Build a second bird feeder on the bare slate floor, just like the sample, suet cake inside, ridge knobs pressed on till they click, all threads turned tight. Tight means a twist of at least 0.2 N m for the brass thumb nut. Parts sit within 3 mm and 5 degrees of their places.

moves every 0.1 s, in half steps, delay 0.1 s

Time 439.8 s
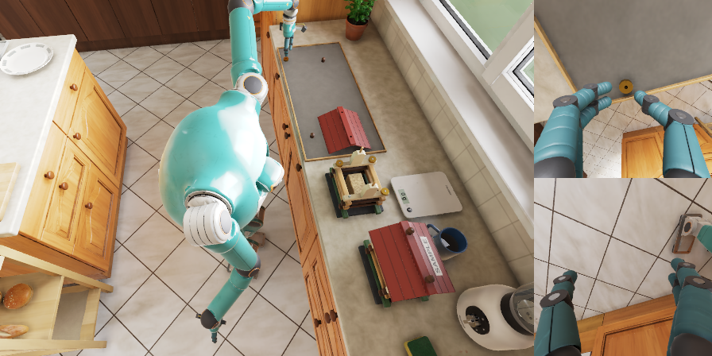C560 R442862270501600500519500598126t500425646i512574647m488574647e479753311 L521725563500600500480500402031t500524646i512477647m488476647e473644510

L496534498500498500500e503512505
L499528498
L499520498
L499510498
L500504500
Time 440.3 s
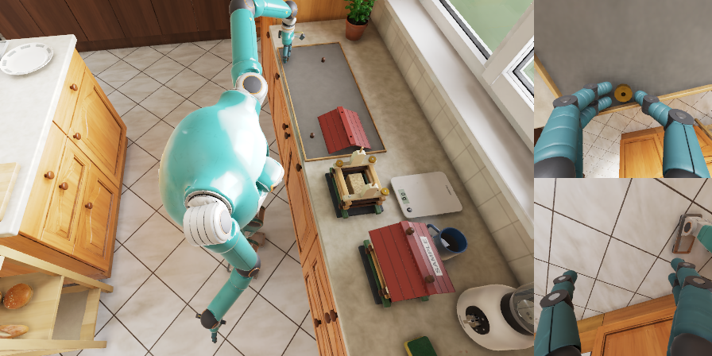C560 R441862270501600500519500598126t500425646i512574647m488574647e479753311 L520734562500600500481500402031t500524646i512477647m488476647e474646511

hold
hold
Lt500495500i500505500m500504500
Lt500494500i500506500m500505500
Lt500494500i500506500m500505500
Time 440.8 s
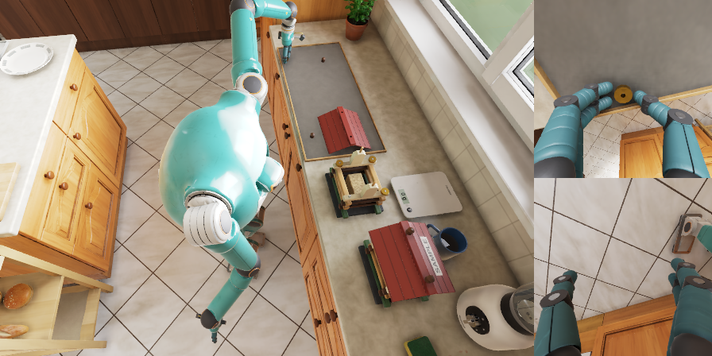C560 R442862270501600500519500598126t500425646i512574647m488574647e479753311 L521734562500600500481500402026t500522646i512479647m488478647e474646511

Lt500494500i500506500m500505500
Lt500499500i500503500m500505500
Li500501499m500505500
Lt500497499i500503499m500501500
L500500500t500492497i500506498m500502499
